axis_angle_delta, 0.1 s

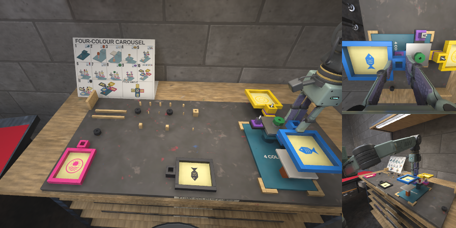R 613 -352 198, 0 0 -100, 100 1 0, 32. Base. Camera 239 5 553, 73 5 -68, 7 -100 0

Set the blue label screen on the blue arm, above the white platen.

position: 0.1 0.0 -0.4; rotation: 0.42 0.87 -0.27 0.1; gripper: 0.0
base: 0.0 0.0 0.0
